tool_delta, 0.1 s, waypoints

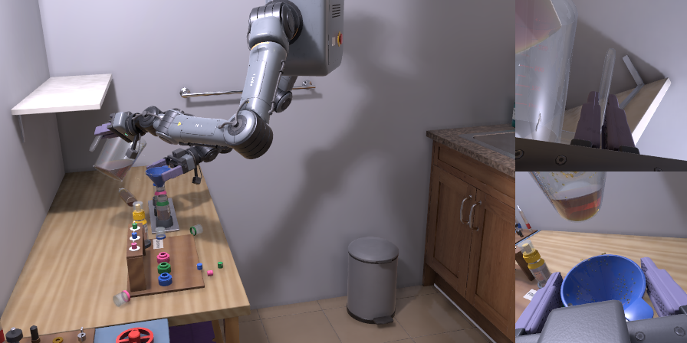R -359 555 1707, -76 18 -62, -64 -1 77, 94. L -488 372 1555, -88 23 41, -45 -65 -61, 9. Base. Camera 717, -1 31 95, 100 3 0

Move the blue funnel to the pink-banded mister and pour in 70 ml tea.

R502500500500501501500 L499501500500500501491 B500500500
